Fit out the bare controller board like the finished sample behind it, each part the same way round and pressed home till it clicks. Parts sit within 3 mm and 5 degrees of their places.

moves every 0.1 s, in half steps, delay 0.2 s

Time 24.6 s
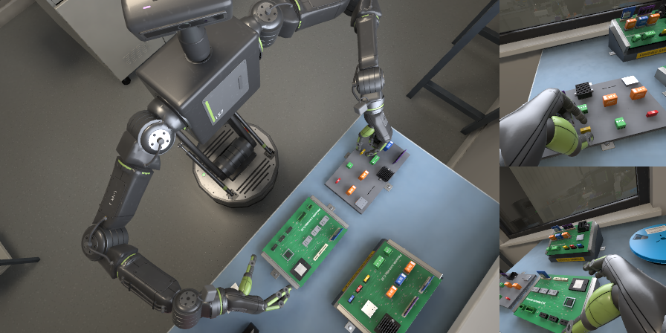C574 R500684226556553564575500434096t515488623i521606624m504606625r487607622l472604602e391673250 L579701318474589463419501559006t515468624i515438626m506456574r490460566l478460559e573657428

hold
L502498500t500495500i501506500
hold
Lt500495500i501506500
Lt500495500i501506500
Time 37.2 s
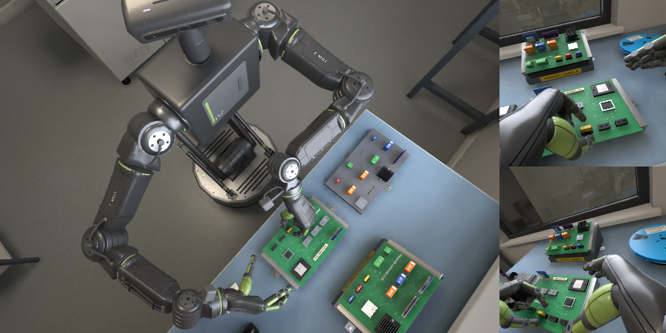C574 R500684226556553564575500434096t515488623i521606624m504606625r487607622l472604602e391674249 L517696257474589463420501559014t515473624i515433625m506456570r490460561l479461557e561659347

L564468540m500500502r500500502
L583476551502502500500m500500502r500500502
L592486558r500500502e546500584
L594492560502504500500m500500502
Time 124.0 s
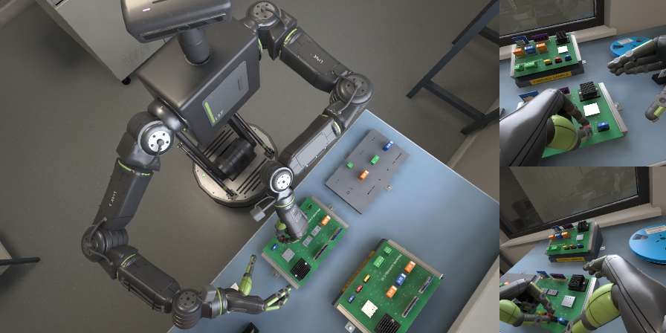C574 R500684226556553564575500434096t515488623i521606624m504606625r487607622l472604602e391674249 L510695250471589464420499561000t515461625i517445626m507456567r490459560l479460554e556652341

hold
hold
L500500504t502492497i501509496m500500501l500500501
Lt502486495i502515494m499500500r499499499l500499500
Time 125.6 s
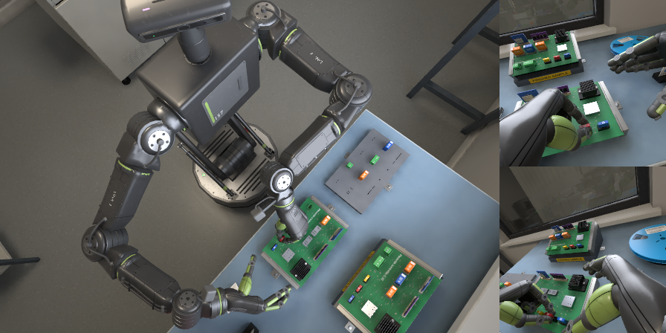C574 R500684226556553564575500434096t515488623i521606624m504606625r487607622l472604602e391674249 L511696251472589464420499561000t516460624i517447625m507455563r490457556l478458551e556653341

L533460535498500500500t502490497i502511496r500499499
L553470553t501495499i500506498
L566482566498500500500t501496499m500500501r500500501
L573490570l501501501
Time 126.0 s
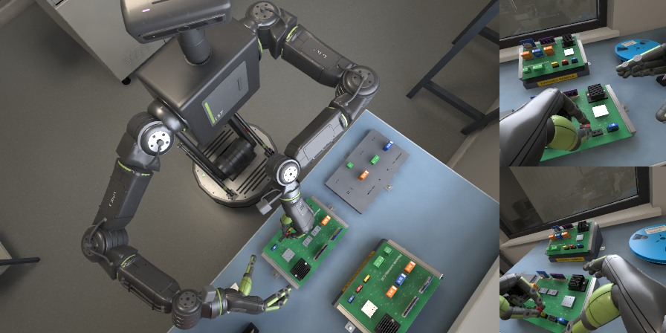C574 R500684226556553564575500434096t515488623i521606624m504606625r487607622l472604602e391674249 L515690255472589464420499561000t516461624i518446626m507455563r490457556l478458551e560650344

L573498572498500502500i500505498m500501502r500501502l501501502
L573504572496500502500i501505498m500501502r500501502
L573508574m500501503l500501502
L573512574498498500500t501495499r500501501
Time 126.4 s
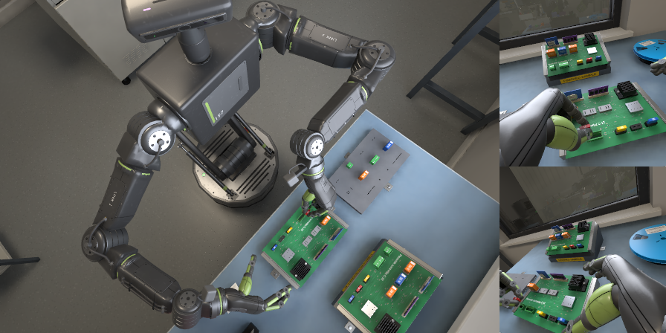C574 R500684226556553564575500434096t515488623i521606624m504606625r487607622l472604602e391674250 L533689272471588461420500560000t516462625i516446625m507456565r490458558l479459552e574650368

L571516572r500501501
L566520564498500500500m500500501
L559524557
L546528546
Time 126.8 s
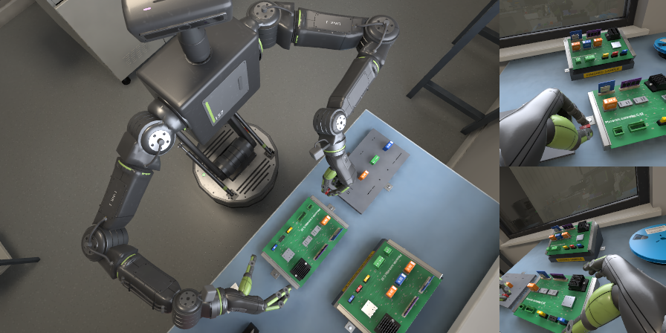C574 R500684226556553564575500434096t515488623i521606624m504606625r487607622l472604602e391674250 L547692286471587460420501560000t516462625i516446625m507456567r490459559l478460554e579652384

L533528535l501500501
L520526520
L509522509498500500500
L502512504
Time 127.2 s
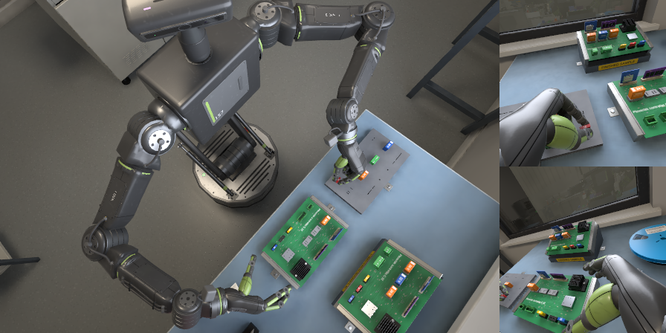C574 R500684226556553564575500434096t515488623i521606624m504606625r487607622l472604602e391674250 L557699294471587460420501560000t516462625i516446625m507456567r490459560l479460554e580655401

L500502504
hold
hold
L500500500502506502500
L500500498502512502500
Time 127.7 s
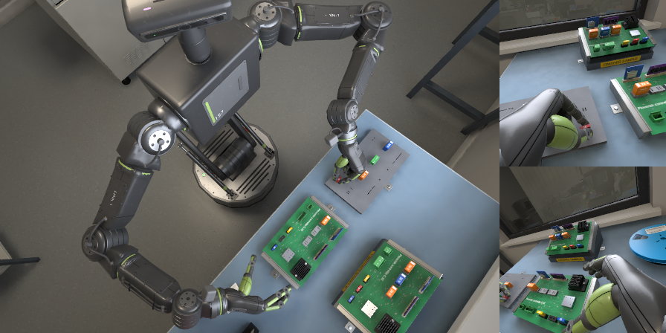C574 R500684226556553564575500434096t515488623i521606624m504606625r487607622l472604602e391674250 L557701295471586459420501560000t516462625i516446625m507456567r490459560l479460554e580657402

hold
L502500502
L500502502500500500500
L500504502
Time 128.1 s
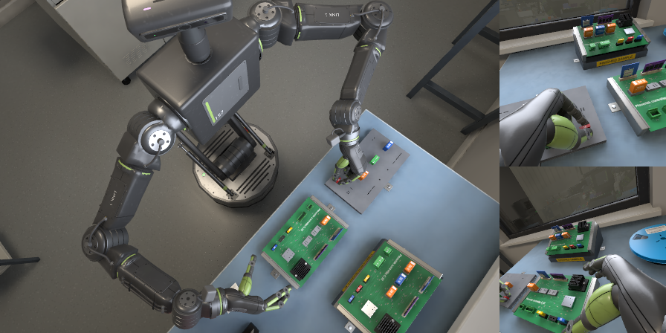C574 R500684226556553564575500434096t515488623i521606624m504606625r487607622l472604602e391674250 L557701294468587462423500564000t516462625i516446625m507456567r490459560l479460554e580656402

L498504502
L498504502
Lt500494497
Lt500492497i501506498m500500499r500499499l500500499
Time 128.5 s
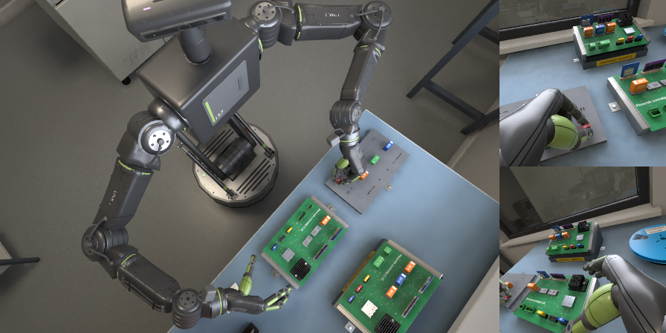C574 R500684226556553564575500434096t515488623i521606624m504606625r487607622l472604602e391674250 L557702294468587462423500564000t516462625i517446625m507456567r490459560l479460554e580656401

Li501507498m500500498l500499498
Lt500491497i501508497m500500497r500499498
L498502504t500490497i501510497r499499498l500499498
L498498504500504500500m500499498r499499498
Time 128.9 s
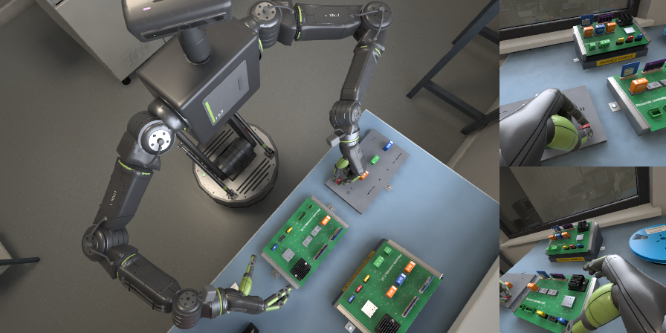C574 R500684226556553564575500434096t515488623i521606624m504606625r487607622l472604602e391674249 L557702294468587462423500564000t516461624i517446625m507456566r490458559l479459553e580657401

L498496504500508498500m500499498
L500496502t500492498i502509497r500499499l500500499
L500496502t500495499i501505498m499500500
Lt500496498i501504498m500501502r500501501l501501501
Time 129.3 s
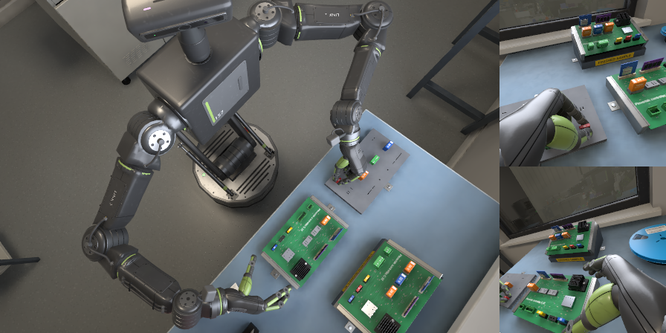C574 R500684226556553564575500434096t515488623i521606624m504606625r487607622l472604602e391674249 L557702294467587463426501567000t516461624i516446626m507455563r490457557l478458552e580656402

Lt500495498m500501503r500501502l501501502
Lm500501503r500501503l501501503
L500496504500496500500r500501502
L498494504498492500500
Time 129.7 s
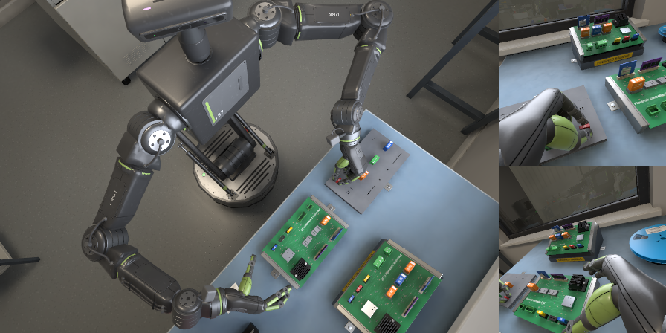C574 R500684226556553564575500434096t515488623i521606624m504606625r487607622l472604602e391674250 L557701294467587463426501567000t516462624i517446625m506456565r490458558l479459552e580656402

L498496502
L498502502
L500504502
L500504502
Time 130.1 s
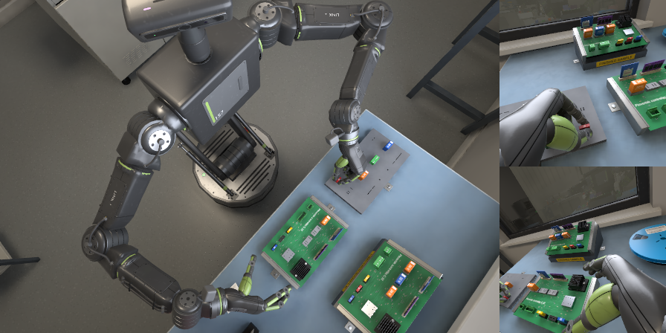C574 R500684226556553564575500434096t515488623i521606624m504606625r487607622l472604602e391674250 L557701294469587461423501564000t516462624i517446625m506456567r490459560l479460554e580656402

L500502502
L500504502m500500501
Lt501494498i501506498
Lt500493498i501507498m500500499r500500499l500500499
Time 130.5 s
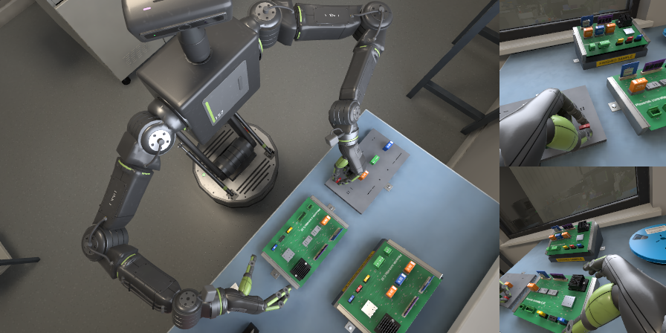C574 R500684226556553564575500434096t515488623i521606624m504606625r487607622l472604602e391674250 L557702294469587461423501564000t516462624i517446625m506456567r490459560l479460554e579657402

Lt500492498i501508498m500499498r500499498l500499498
Lt500491498i501509497m500500497
L498502502t500490497i501510496m500499498r500499498l500499498
L498500502500500498500m500499498r500499498
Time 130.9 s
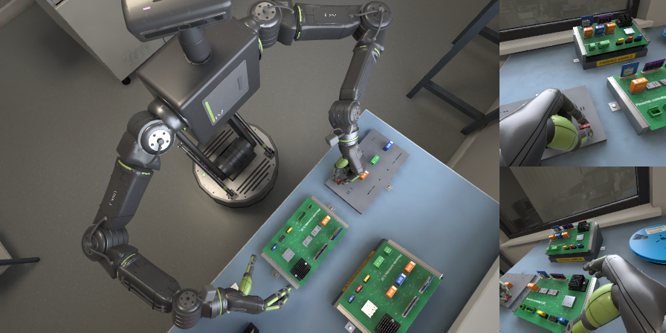C574 R500684226556553564575500434096t515488623i521606624m504606625r487607622l472604602e391674249 L557702294469587461423501564000t516461624i517446625m506456566r490458559l478460553e579657402

L498498502
L498498502500500498500
Lt500492497i501508497m500500499
Lt500495498i501505498m500501500
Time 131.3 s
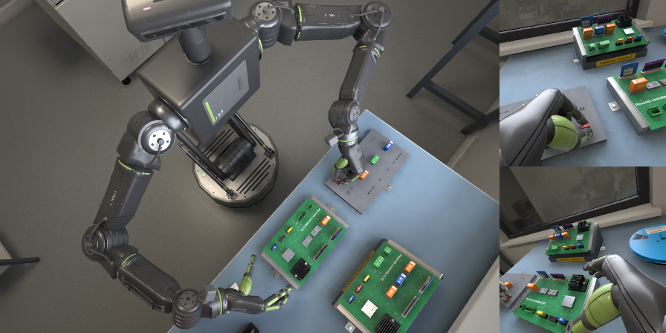C574 R500684226556553564575500434096t515488623i521606624m504606625r487607622l472604602e391674249 L557702294469587461423502564000t516461624i516446625m506455564r490457556l478459551e579657402

Lt500496499i501504499m500501502r500501502l501500501
Lm500501503l501501502
L500496502498500500500t500496499r500501503
Li501506498m500500502l500501502
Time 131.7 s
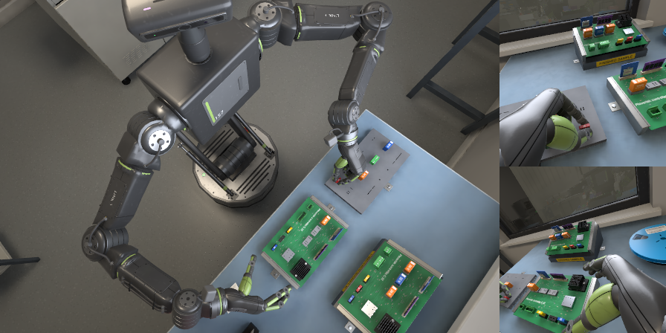C574 R500684226556553564575500434096t515488623i521606624m504606625r487607622l472604602e391674250 L557702294470587461423502564000t516461624i516446625m506455564r490457557l478459551e579657402

hold
L500500504
L500502504
L500504502
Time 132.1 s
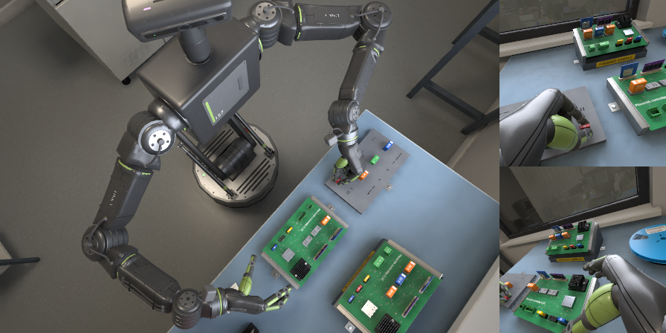C574 R500684226556553564575500434096t515488623i521606624m504606625r487607622l472604602e391674249 L557701294470587460423503564000t516462625i517446625m506456567r490458560l478460554e579657402

L500504502
L500506502t499494498
Li501507498
Lt500492497i501508497m500500499r500500499l500499499
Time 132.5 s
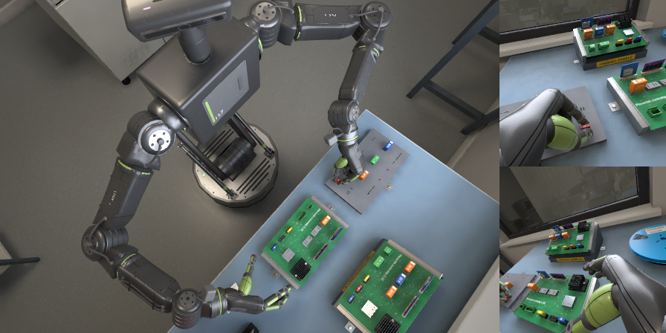C574 R500684226556553564575500434096t515488623i521606624m504606625r487607622l472604602e391674249 L557702294470587460423503564000t516462625i517446625m506456567r490458560l478460554e579657402

Li501509497m500500498r500499498l500499498
Lt499491497i501510496m500500497r500499497
Lt499490497l500499498
L500502500500498500500m500499498
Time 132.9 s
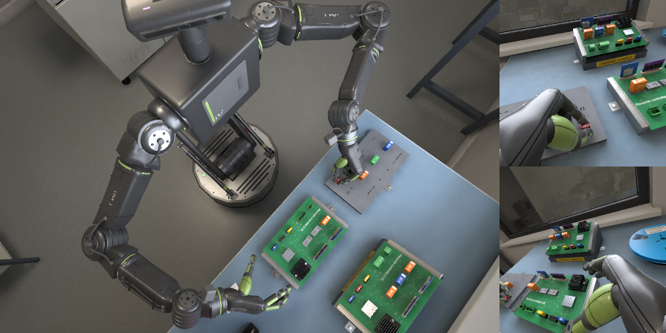C574 R500684226556553564575500434096t515488623i521606624m504606625r487607622l472604602e391674249 L557702294470587460423503564000t517462624i517446625m506456566r490458558l478459553e579657402

L500500500
Lr499500499
hold
hold
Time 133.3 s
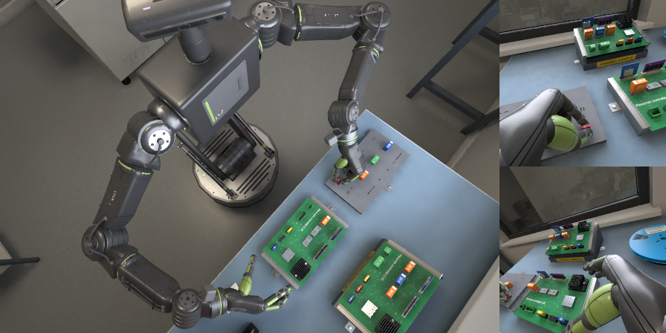C574 R500684226556553564575500434096t515488623i521606624m504606625r487607622l472604602e391674249 L557702294470587460423503564000t516462624i516447625m506455564r490457557l478458551e579657402

L502502502
L502504502
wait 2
Lt500495498i501505498
Lt499500500i500501500
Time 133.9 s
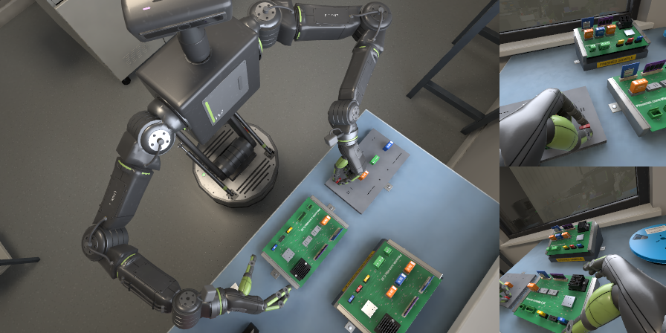C574 R500684226556553564575500434096t515488623i521606624m504606625r487607622l472604602e391674249 L557702294470586460423503564000t516462624i516447625m506455563r489457556l478458551e579657402

Lt500502500i500498500
Lt500504500i500496500
Lt500505500i500496499
hold
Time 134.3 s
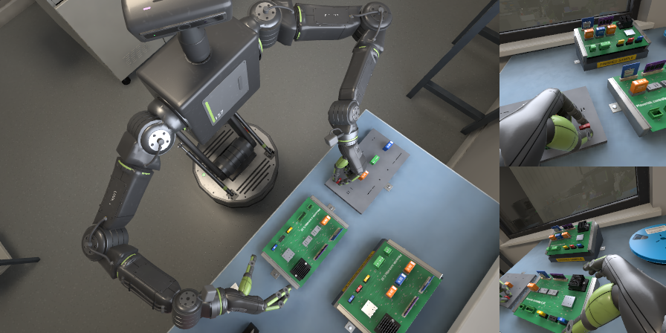C574 R500684226556553564575500434096t515488623i521606624m504606625r487607622l472604602e391674249 L557702294470587460423503564000t517463624i516445626m506455563r489457556l478458551e579657402

Lt499505501
Lt498505501
Lt498506501
hold
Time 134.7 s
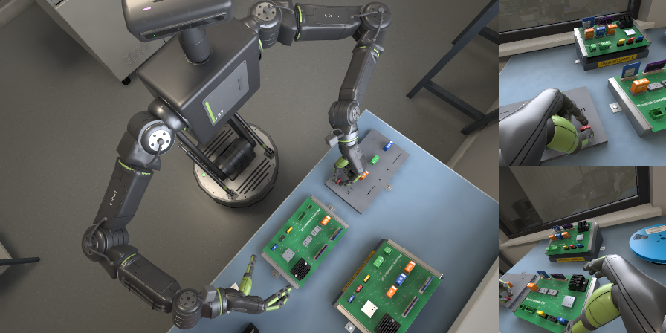C574 R500684226556553564575500434096t515488623i521606624m504606625r487607622l472604602e391674249 L558702294470587460423503564001t517464624i516442625m506455563r489457556l478458551e579657402

Lt497506501
hold
Lt497505501
Lt497505501
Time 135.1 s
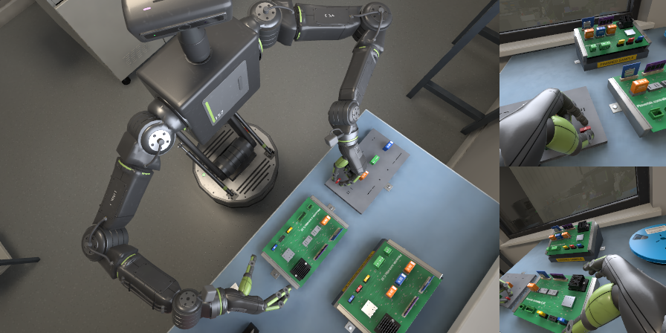C574 R500684226556553564575500434096t515488623i521606624m504606625r487607622l472604602e391674250 L558702294470587460423503564003t517466624i516442625m506455563r489457556l478458551e579657402

Lt497506501
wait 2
L496500504502494500500t498498501i500502501m500502511r501502510l501503508
L497498506502488500500t498497501
L496498504t498496500i500503500l501502507
Lt499494500i500505500
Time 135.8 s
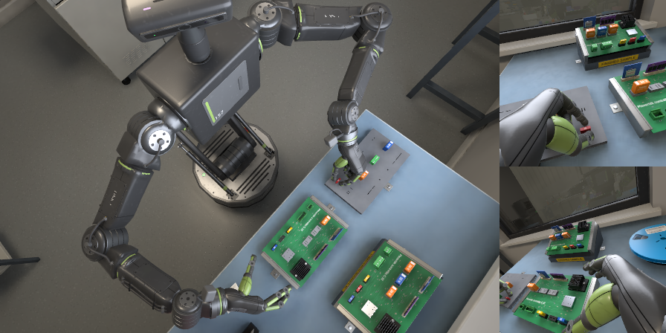C574 R500684226556553564575500434096t515488623i521606624m504606625r487607622l472604602e391674250 L557702294472587459420502560001t516466625i516442626m506457571r490459563l478461557e579658401

Lt499494500i500505500
hold
Lt500496498i501504498
L500498502t500492496i502508496m500500498r500500498l500500498
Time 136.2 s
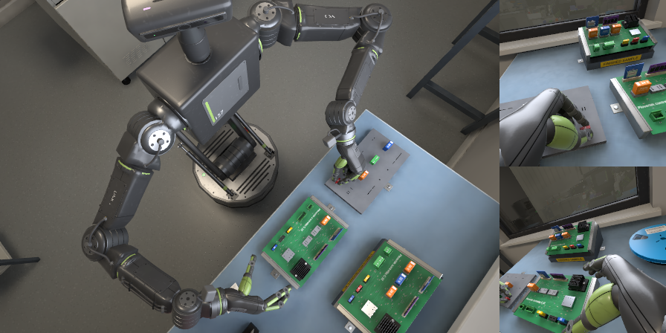C574 R500684226556553564575500434096t515488623i521606624m504606625r487607622l472604602e391674249 L557701294472587459420502560000t516463626i516445626m506457574r490459566l479461559e579658401

L500486502t500489495i502510495m500500497r500500497l501500497
L496472498t500493498i501506498
L483462486t500496499i500503499m500500497r500500497l501499497e502480474
L465458471t500497499m500500497r500500497e502476452
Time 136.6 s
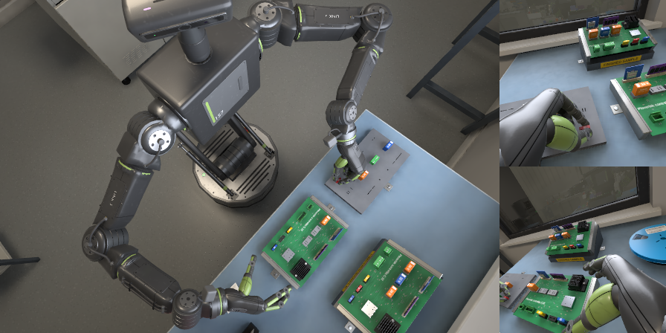C574 R500684226556553564575500434096t515488623i521606624m504606625r487607622l472604602e391674249 L557699294472587459420502559000t515461624i517446625m506457572r490459563l479461557e580656400

L449460452i500504499m500500497l500499498
L436468442r499499498
L430474436502500500500
L428478434
